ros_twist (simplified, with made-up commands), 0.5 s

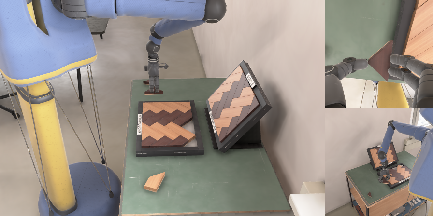R 489 -174 104, 0 1 -100, -52 -86 -1, 45, tips 0 -35 159, 15 32 160, -15 33 160. Base. Camera -470 -1571 1094, 49 67 -55, 81 -59 0

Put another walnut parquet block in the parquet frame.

twist: {linear: {x: -0.048, y: -0.233, z: -0.008}, angular: {x: -0.01, y: 0.00, z: -1.35}}
gripper: {position: 0.030}
thumb: {thumb_x: 0.000, thumb_y: 0.000, thumb_z: 0.000}
index: {index_x: 0.000, index_y: 0.000, index_z: 0.000}
middle: {middle_x: 0.000, middle_y: 0.000, middle_z: 0.000}
cmd_vel: {linear: {x: 0.000, y: 0.000}, angular: {z: 0.000}}
